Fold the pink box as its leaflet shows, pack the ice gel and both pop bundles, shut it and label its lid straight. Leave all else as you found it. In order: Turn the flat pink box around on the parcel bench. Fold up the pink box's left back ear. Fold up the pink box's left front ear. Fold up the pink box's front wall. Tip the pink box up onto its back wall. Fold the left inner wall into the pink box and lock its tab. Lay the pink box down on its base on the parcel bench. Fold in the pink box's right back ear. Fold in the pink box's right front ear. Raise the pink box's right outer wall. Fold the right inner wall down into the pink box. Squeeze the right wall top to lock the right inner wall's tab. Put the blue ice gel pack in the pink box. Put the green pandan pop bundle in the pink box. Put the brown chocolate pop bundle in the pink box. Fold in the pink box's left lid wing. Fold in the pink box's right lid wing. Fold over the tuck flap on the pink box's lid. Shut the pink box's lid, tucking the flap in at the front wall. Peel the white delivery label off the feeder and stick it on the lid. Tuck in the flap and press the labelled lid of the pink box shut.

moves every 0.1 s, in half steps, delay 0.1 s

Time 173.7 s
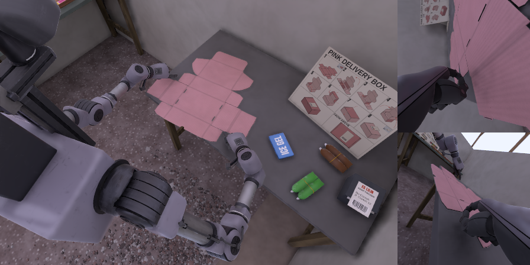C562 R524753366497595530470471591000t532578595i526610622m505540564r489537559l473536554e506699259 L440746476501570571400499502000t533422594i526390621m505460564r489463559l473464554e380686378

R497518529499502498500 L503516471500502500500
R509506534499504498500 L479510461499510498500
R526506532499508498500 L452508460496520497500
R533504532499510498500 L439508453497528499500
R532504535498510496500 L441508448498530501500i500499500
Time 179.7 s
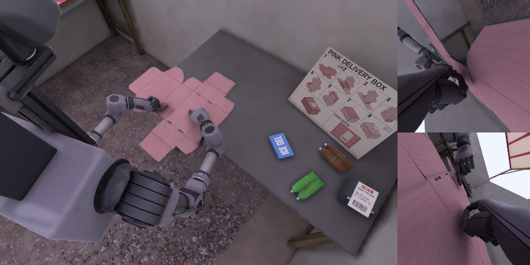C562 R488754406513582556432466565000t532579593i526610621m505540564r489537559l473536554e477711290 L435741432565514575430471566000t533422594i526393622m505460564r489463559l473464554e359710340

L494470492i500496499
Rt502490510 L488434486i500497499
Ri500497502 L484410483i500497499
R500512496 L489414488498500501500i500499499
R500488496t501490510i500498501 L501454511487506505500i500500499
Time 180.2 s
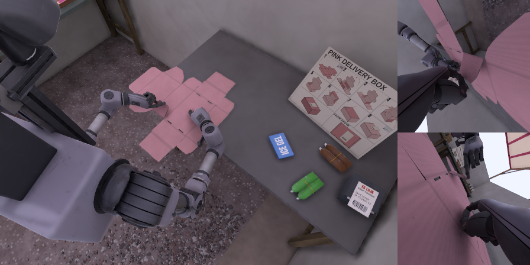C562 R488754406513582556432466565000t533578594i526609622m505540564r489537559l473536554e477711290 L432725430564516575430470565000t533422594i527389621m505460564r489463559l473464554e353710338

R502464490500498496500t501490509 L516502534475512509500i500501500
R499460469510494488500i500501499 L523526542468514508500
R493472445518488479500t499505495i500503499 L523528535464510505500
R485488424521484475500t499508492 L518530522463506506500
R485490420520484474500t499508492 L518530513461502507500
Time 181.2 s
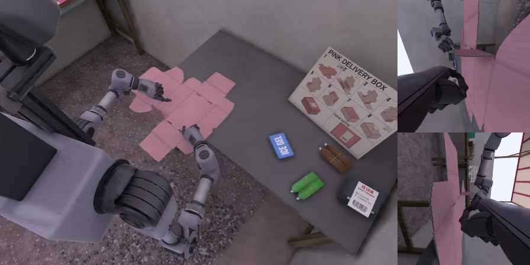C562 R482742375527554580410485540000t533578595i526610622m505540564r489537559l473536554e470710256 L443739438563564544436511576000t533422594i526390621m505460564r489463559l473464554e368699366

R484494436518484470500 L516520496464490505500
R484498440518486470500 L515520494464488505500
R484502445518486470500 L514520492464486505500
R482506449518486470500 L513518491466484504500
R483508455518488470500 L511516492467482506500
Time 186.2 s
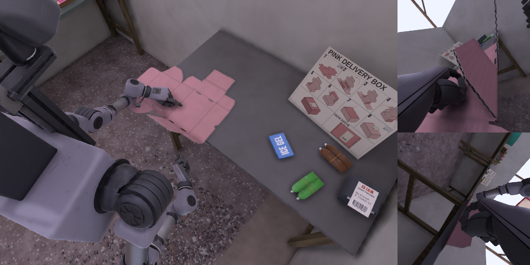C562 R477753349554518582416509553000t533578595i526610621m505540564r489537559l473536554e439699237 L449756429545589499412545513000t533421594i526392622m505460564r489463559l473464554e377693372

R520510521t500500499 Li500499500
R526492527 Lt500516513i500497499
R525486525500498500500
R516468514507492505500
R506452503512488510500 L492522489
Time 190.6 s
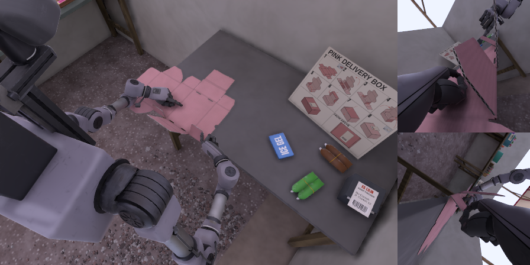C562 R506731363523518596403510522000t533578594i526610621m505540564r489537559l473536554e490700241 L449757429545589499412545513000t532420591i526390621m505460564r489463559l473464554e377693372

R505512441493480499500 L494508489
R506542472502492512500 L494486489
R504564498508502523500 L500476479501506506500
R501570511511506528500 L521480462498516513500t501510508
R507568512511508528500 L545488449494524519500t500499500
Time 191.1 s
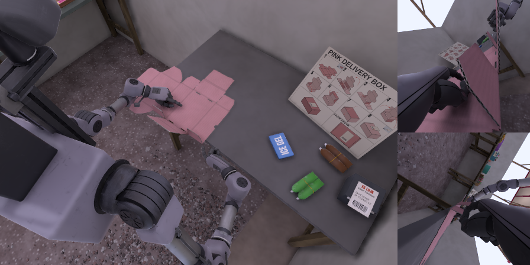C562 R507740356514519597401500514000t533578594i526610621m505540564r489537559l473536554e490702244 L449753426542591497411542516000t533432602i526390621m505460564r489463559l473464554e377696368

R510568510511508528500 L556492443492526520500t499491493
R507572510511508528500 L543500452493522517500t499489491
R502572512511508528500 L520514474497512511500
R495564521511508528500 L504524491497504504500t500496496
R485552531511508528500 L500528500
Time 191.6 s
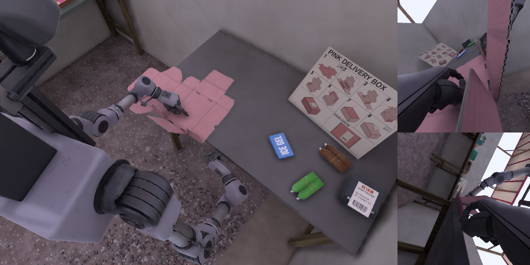C562 R508757359516511598406473519000t533578594i526610621m505540564r489537559l473536554e483709263 L458754415528595488409530529000t533424595i526390621m505460564r489463559l473464554e384693369

R472538542511508528500 L498524501
R463520549508506528500 L497518499i500502501
R465504541508508528500 Li499506503
R480488517511510528500 Lt500500501i499507504
R494480501511510530500 Li499509504
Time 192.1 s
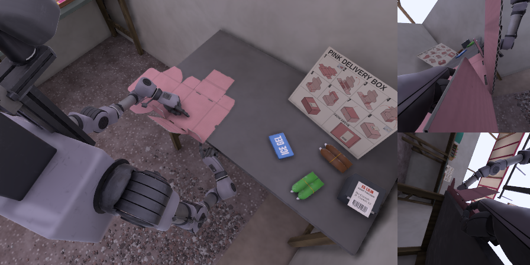C562 R501762370521505598417448521000t533578594i526610621m505540564r489537559l473536554e477711281 L458756415530594486410533529000t533421593i527384619m505460564r489463559l473464554e384691371

R499476503510510531500 Lt500501502i499507503
R499474514507508530500 Li499511504
R492470523504500529500
R486470525502492529500 Li499510504
R483470527499482528500 Li499511505
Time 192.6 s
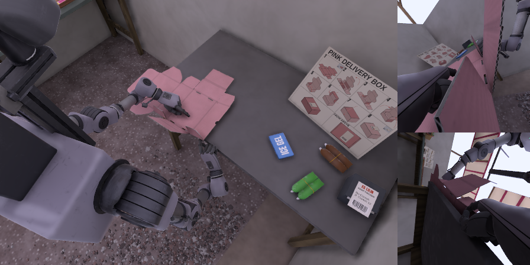C562 R500756373524505597435427520000t533578594i526606622m505540564r489537559l473536554e472712281 L458756415531594486410533529000t533422595i527383618m505460564r489463559l473464554e384691371

R478474527495478525500 Li499512505
R473476530492476523500i501507498 Lt500500499i499513505
R467480531488474520500i501508497 Li498514506
R464482535487476518500i501509497 Li498515506
R469486528490482515500 Li498516506
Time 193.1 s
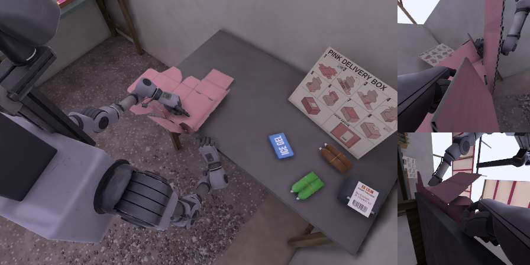C562 R493751380502514599448416513000t533578594i526604623m505540564r489537559l473536554e472712283 L458756415531594486410534529000t533422594i527386620m505460564r489463559l473464554e384691371

R482494517i501509497
R491498505i501510497 Lt500500501
Ri501510496 Li499514504
Li498515504
hold
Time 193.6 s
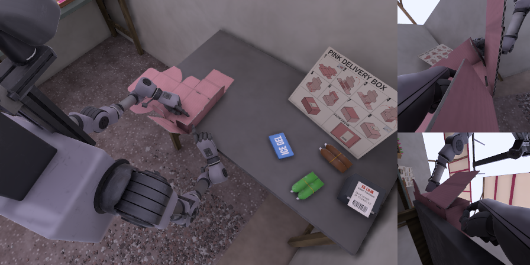C562 R490750383496517599451413512000t533578594i527612621m505540564r489537559l473536554e472712284 L459756415531594486410534529000t533422595i527388621m505460564r489463559l473464554e384691371

R501502497495496503500 L495516496i498516504
R507506492482490509500i500503499 Li498516504
R512508484472486515500i500502499
R514510479468486517500 Li498517505
R511510478468486517500 Li498517505
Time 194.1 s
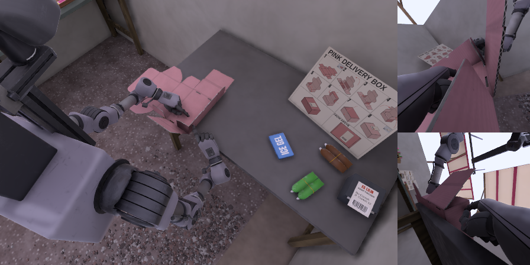C562 R492751380487528595458412520000t533578594i527616619m505540564r489537559l473536554e475712279 L459756415531594486410534529000t533422595i527389621m505460564r489463559l473464554e385691371

R509510479468488517500i500499500
R511510478466490516500i500498501
R513510477465492512500i500498501
R516510478464492508500i500498501
R516512478463492504500i500497501
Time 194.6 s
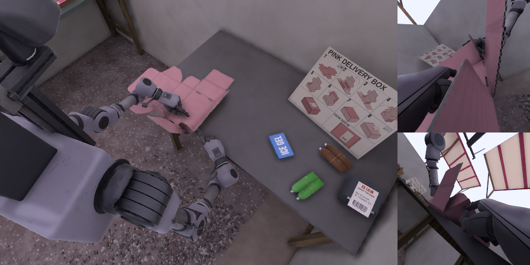C562 R495754375472552581467416543000t533578594i527614620m505540564r489537559l473536554e480711271 L459756415531594486411534529000t533422595i527389621m505460564r489463559l473464554e385691371

R516510483464494505500i500496502 L494504497i498518505
R510506490466498513500i500497501 L494480497
R509502500467502520500 L483468507504498507500
R511500508469504523500 L459476529506496506500i499512503
R516498517472510524500i500501500r500500499 L439490548507494505500i501492498
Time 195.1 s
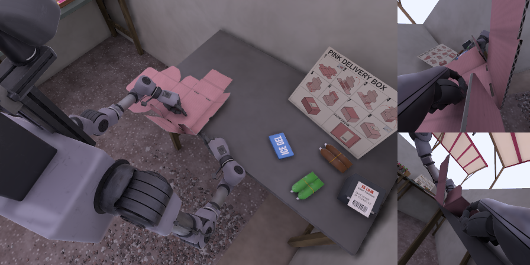C562 R498756371463570561474429566000t533578594i526609621m505541564r489537559l473536554e486709268 L456752416529595487409531529000t533422595i525406626m505460564r489463559l473464554e381694369

R518496525474514523500 L435496557507494505500i502485496
R516494526477518521500 L436498554507494505500i502484496
R516492530480524522500 L436500554507492505500i501491497
R512492532485526524500 L433500554507492505500
R505494531488526524500 L434498555506492503500
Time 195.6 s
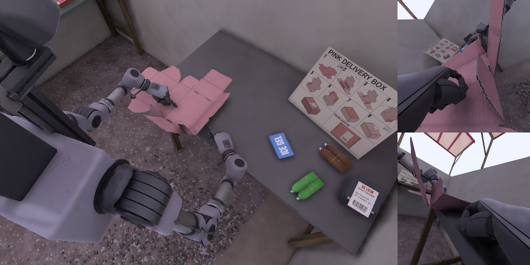C562 R502755377457574552500442581000t533578594i526610621m505540564r489537558l473536554e487709270 L440751431525597495407526525000t533422595i526391622m505460564r489463559l473464554e373691375

R504494525491522521500 L445504545506494503500i500499500
R502498512 L472516524
R503500501499504503500 L493526504
L504530498
L502524499
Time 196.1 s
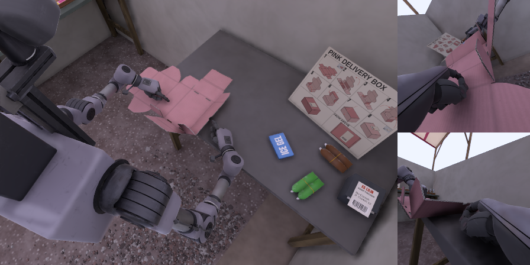C562 R503753382455571554517447583000t533578594i526610621m505540564r489537558l473536554e485710271 L431754439524597499405524522000t533422595i527389621m505460564r489463559l473464554e371686380

hold
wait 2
Li499507503
Li499508503
Li499509503
R504500498 Li499510504
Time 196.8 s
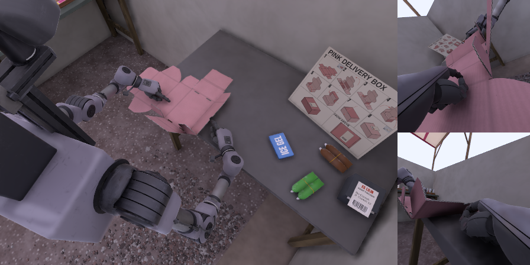C562 R503754382455571554516447583000t533578594i526610621m505540564r489537558l473536554e485710271 L431755439526597499406526523000t533422595i527385619m505460564r489463559l473464554e371685381

R504500500
hold
Li499511504
Li499512504
R499500498502500499500 Li499513504
R495502503509496491500
R489502508516492483500 Li499512504
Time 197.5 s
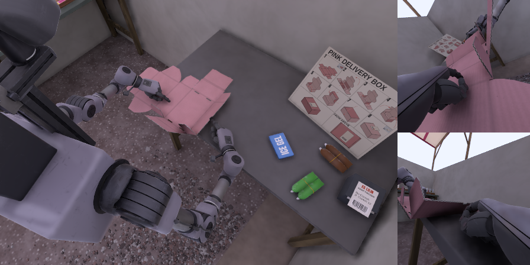C562 R503754382456571556514445582000t533578594i526610621m505540564r489537558l473536554e485710272 L432755439526596499406526523000t533422595i527387620m505460564r489463559l473464554e371685381

R484488517520492474500 Li499512504
R482472525520494469500
R483460527519492467500 Li499513505
R485450528520490469500
R488444529521488471500
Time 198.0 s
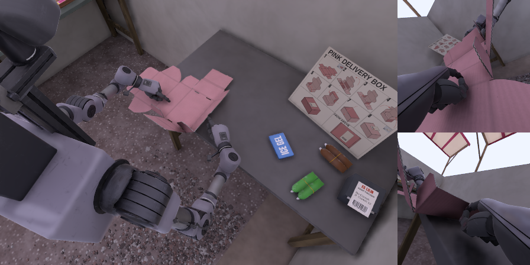C562 R500748388470571564494432573000t533578594i526609622m505540564r489537558l473536554e482710274 L431755439526596499406526523000t533422595i527387620m505460564r489463559l473464554e371685381

R485440531521486471500i500501499 Li498515505
R484442534520484474500i500502499
R480444535519482476500 Li498516505
R477446537516482478500i500504498
R473448539514482479500i501505498 Li498516505
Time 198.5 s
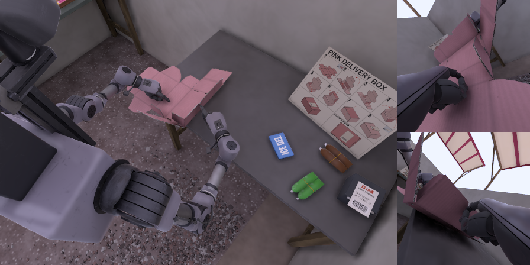C562 R497733397477565572468425558000t533578594i526607622m505540564r489537558l473536554e484710281 L432754439527596498406526523000t533422595i527388621m505460564r489463559l473464554e371685381

R469454539513482482500 Li498516505
R465458541511484483500i501505498 Li498517505
R462460543509484484500
R460464544508484485500
R458468545505484484500i500502500
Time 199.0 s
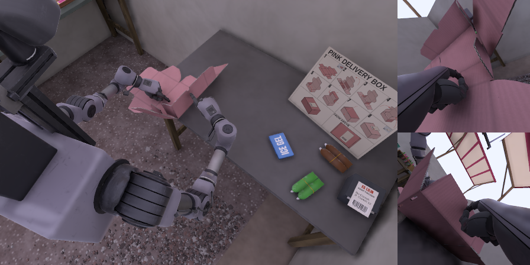C562 R488721408477562575447427544000t533578594i527611620m505540564r489537558l473536554e483709293 L432754439527596498406526523000t533422595i527389621m505460564r489463559l473464554e371685381

R456472546503486485500 Li498517505
R454476545500486484500i500501500
R452480546498486483500
R450484547497488481500i500499500
R448488548497488481500 Li498517505
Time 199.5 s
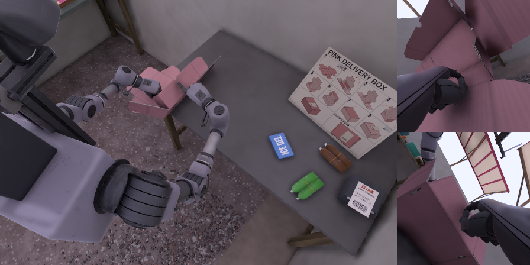C562 R476714422477565572431437535000t533578594i527613620m505540564r489537558l473536554e480705308 L432754439527596498406526523000t533422595i527389621m505460564r489463559l473464554e371685381

R447494549493488479500
R447498546491488475500i500498501
R459502538489488472500
R474504527489486470500
R489504517488486468500i500497502 Li498517504
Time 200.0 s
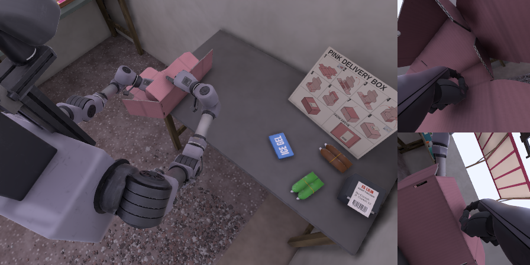C562 R465713433485575565415457530000t533578594i527613620m505540564r489537558l473536554e476699322 L432754439527596498406526523000t533422595i527389621m505460564r489463559l473464554e371685381

R497502511488486468500i500496502
R500504504491490480500 Li498518504
R500504500i499495502
Ri499494502
hold
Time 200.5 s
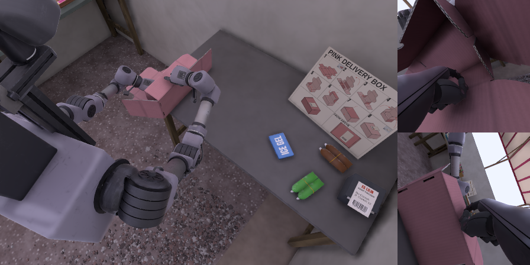C562 R465713435492580559408471526000t533578594i527613621m505540564r489537558l473536554e477695328 L432754439527596498406526523000t533422595i526390621m505460564r489463559l473464554e371685381

hold
hold
R500500500511498492500
R502498499526494484500
R502496499531492481500i500495501 Li498517505
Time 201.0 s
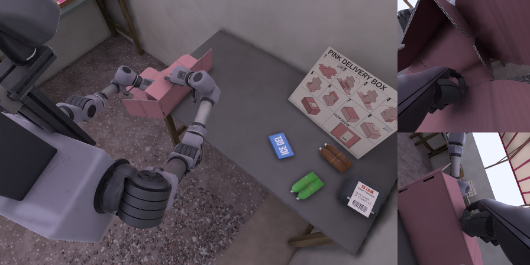C562 R465713435494577563406473523000t533578594i527611621m505540564r489537558l473536554e476696326 L432754439527596498406526523000t533422595i526390621m505460564r489463559l473464554e371685381

R502498499531492481500 L491514496
R500498500531490481500i500495501 L476498501505502504500
R500498500533490480500 L459480508510504502500
R500496500533492480500i499494502 L444472514
R499496498531492481500i499494502 L440472518505502502500i499509502
